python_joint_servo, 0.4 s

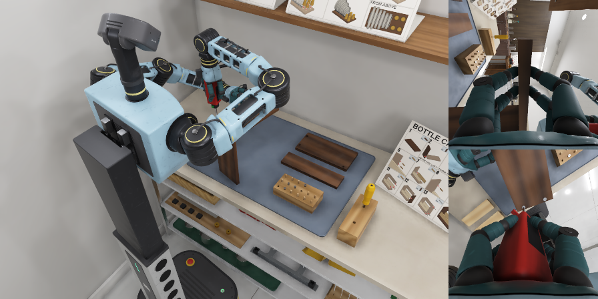R joints 101 15 -83 104 103 -97 -153, 363 20 429, -1 -1 -100, -44 -90 2, 15, tips 21 -15 128, 19 16 129, -19 16 129, -19 -18 130. L joints 69 15 -121 36 -150 -80 52, 541 7 281, -9 -99 6, 2 6 100, 8, tips 19 12 130, 19 -12 130, -19 -13 130, -19 12 130. Torso joints 925. Base. Camera -395 -849 1291, 47 53 -71, 69 -72 -8
right.servo_j([1.763, 0.264, -1.451, 1.815, 1.803, -1.701, -2.677])
right.gripper.move(0.015)
right.move_thumb(0.021, -0.015, 0.128)
right.move_index(0.019, 0.016, 0.129)
right.move_middle(-0.019, 0.016, 0.129)
right.move_ring(-0.019, -0.018, 0.130)
left.servo_j([1.209, 0.265, -2.106, 0.628, -2.614, -1.401, 0.907])
left.gripper.move(0.008)
left.move_thumb(0.019, 0.012, 0.130)
left.move_index(0.019, -0.012, 0.130)
left.move_middle(-0.019, -0.013, 0.130)
left.move_ring(-0.019, 0.012, 0.130)
torso.move(0.925)
base.move(0.000, 0.000, 0.000)

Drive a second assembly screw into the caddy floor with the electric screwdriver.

right.servo_j([1.751, 0.281, -1.467, 1.835, 1.789, -1.685, -2.647])
right.gripper.move(0.000)
right.move_thumb(0.018, 0.013, 0.111)
right.move_index(0.019, -0.027, 0.096)
right.move_middle(-0.019, -0.027, 0.095)
right.move_ring(-0.019, 0.026, 0.096)
left.servo_j([1.224, 0.302, -2.101, 0.708, -2.607, -1.352, 0.886])
left.gripper.move(0.000)
left.move_thumb(0.019, -0.015, 0.114)
left.move_index(0.018, 0.030, 0.097)
left.move_middle(-0.020, 0.030, 0.096)
left.move_ring(-0.020, -0.031, 0.091)
torso.move(0.924)
